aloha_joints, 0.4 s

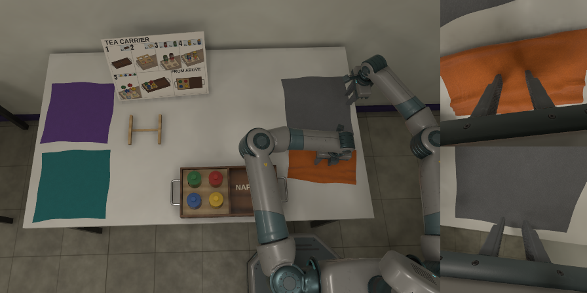R joints 92 10 -96 40 96 -88 -61, 811 -144 72, 0 0 -100, 100 2 0, 35. L joints 95 14 -104 104 91 -76 84, 533 -17 14, 0 0 -100, -9 -100 0, 47. Torso joints 636. Base. Camera 141 436 1417, 32 0 -95, -1 -100 0
[1.651, 0.238, -1.823, 1.814, 1.591, -1.327, 1.472, 0.37, 1.611, 0.178, -1.682, 0.701, 1.676, -1.530, -1.073, 0.28, 0.636, 0.000, 0.000, 0.000]

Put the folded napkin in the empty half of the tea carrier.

[1.645, 0.239, -1.826, 1.811, 1.585, -1.324, 1.469, 0.32, 1.610, 0.176, -1.682, 0.696, 1.677, -1.531, -1.076, 0.28, 0.635, 0.000, 0.000, -0.001]
